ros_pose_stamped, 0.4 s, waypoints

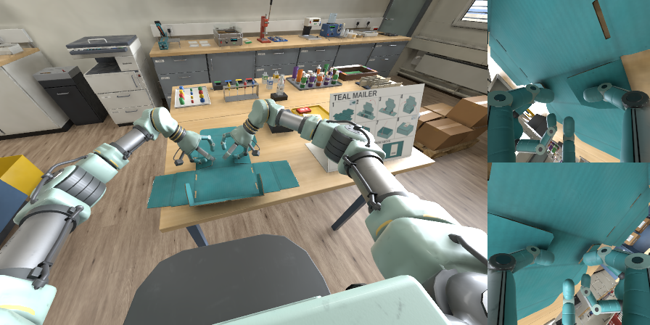R 611 -43 39, 2 61 -79, 2 79 61, 45, tips 0 -31 134, 26 15 132, -27 15 132. L 611 22 37, -2 -61 -79, 2 79 -61, 46, tips 0 32 134, 26 -16 133, -27 -16 133. Base. Head -11 46. Camera 106 -16 511, 68 -13 -72, -19 -98 0
right_pose: {position: {x: 0.6106, y: -0.0432, z: 0.0385}, orientation: {x: 0.014, y: 0.946, z: 0.323, w: 0.006}}
right_gripper: {position: 0.0454}
right_thumb: {thumb_x: 0.0000, thumb_y: -0.0307, thumb_z: 0.1336}
right_index: {index_x: 0.0264, index_y: 0.0153, index_z: 0.1324}
right_middle: {middle_x: -0.0269, middle_y: 0.0154, middle_z: 0.1325}
left_pose: {position: {x: 0.6110, y: 0.0224, z: 0.0373}, orientation: {x: -0.015, y: -0.946, z: 0.324, w: 0.007}}
left_gripper: {position: 0.0463}
left_thumb: {thumb_x: 0.0000, thumb_y: 0.0316, thumb_z: 0.1344}
left_index: {index_x: 0.0264, index_y: -0.0156, index_z: 0.1327}
left_middle: {middle_x: -0.0270, middle_y: -0.0156, middle_z: 0.1325}
base: {forward: 0.0000, left: 0.0000, turn_left: 0.000}
head: {pan: -0.195, tilt: 0.799}

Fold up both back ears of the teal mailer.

right_pose: {position: {x: 0.6128, y: -0.0666, z: 0.0519}, orientation: {x: 0.014, y: 0.946, z: 0.325, w: 0.005}}
right_gripper: {position: 0.0467}
right_thumb: {thumb_x: 0.0000, thumb_y: -0.0322, thumb_z: 0.1342}
right_index: {index_x: 0.0267, index_y: 0.0153, index_z: 0.1325}
right_middle: {middle_x: -0.0272, middle_y: 0.0155, middle_z: 0.1326}
left_pose: {position: {x: 0.6141, y: 0.0243, z: 0.0565}, orientation: {x: -0.014, y: -0.945, z: 0.325, w: 0.008}}
left_gripper: {position: 0.0470}
left_thumb: {thumb_x: 0.0000, thumb_y: 0.0325, thumb_z: 0.1347}
left_index: {index_x: 0.0266, index_y: -0.0159, index_z: 0.1324}
left_middle: {middle_x: -0.0268, middle_y: -0.0155, middle_z: 0.1320}
base: {forward: 0.0000, left: -0.0001, turn_left: -0.001}
